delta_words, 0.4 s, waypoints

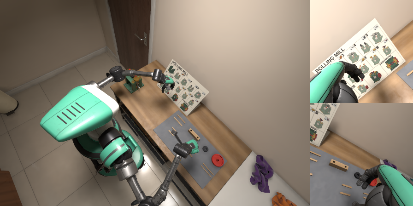R 277 934 180, 0 100 0, 91 0 42, 35, tips 15 22 124, 24 71 126, 7 72 125, -10 40 66, -21 39 60. L 162 909 594, 0 100 -7, -84 -4 -55, 60, tips 15 -9 125, 24 -85 126, 6 -84 126, -10 -40 66, -21 -39 59. Base. Camera 1187, 7 88 46, 100 -7 0

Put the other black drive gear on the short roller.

R right 0 tipaway 0 close 1t500500500i500500500m500500500r500500500l500500500 L right 44 down 75 near 38 tipaway 10 cw 3 tipleft 4 open 1t500500500i500500500m500500500r500500500l500500499 B500500500
